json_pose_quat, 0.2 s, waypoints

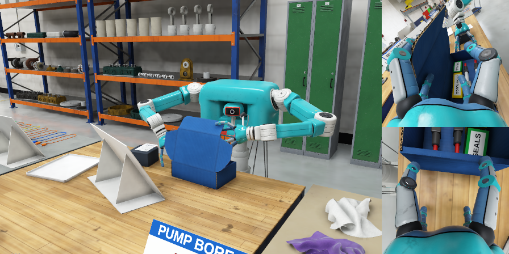R 485 -135 853, 2 56 -83, 72 -58 -38, 125, tips 0 -66 126, 77 0 121, 0 72 123, -73 0 123. L 511 131 1017, 19 -97 -15, -94 -23 26, 85, tips 0 52 123, 59 0 122, 0 -46 124, -52 0 123. Base. Camera 1796 787 1454, -82 -51 -26, -53 85 -2
{"right": {"position": [0.485, -0.135, 0.853], "rotation": [0.267, -0.880, -0.373, -0.122], "gripper": 0.125, "thumb": [0.000, -0.066, 0.126], "index": [0.077, 0.000, 0.121], "middle": [0.000, 0.072, 0.123], "ring": [-0.073, 0.000, 0.123]}, "left": {"position": [0.511, 0.131, 1.017], "rotation": [0.475, 0.646, -0.399, 0.444], "gripper": 0.085, "thumb": [0.000, 0.052, 0.123], "index": [0.059, 0.000, 0.122], "middle": [0.000, -0.046, 0.124], "ring": [-0.052, 0.000, 0.123]}, "base": [0.000, 0.000, 0.000]}

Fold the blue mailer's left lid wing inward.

{"right": {"position": [0.484, -0.134, 0.847], "rotation": [0.260, -0.884, -0.373, -0.107], "gripper": 0.126, "thumb": [0.000, -0.072, 0.123], "index": [0.061, 0.000, 0.127], "middle": [0.000, 0.072, 0.124]}, "left": {"position": [0.512, 0.129, 0.992], "rotation": [0.458, 0.655, -0.387, 0.460], "gripper": 0.096, "thumb": [0.000, 0.051, 0.123], "index": [0.045, 0.000, 0.124], "middle": [0.000, -0.058, 0.123]}}
